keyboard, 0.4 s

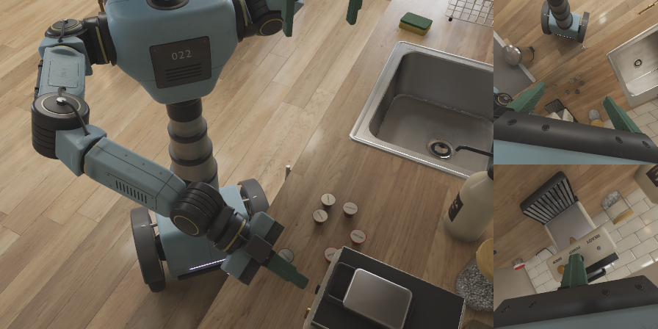R 83 689 323, 81 43 -40, 55 -31 78, 0. L 125 431 684, 0 100 0, 95 0 30, 110. Camera 884, -1 77 64, 100 1 0

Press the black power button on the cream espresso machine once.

R> d18 f1 s8
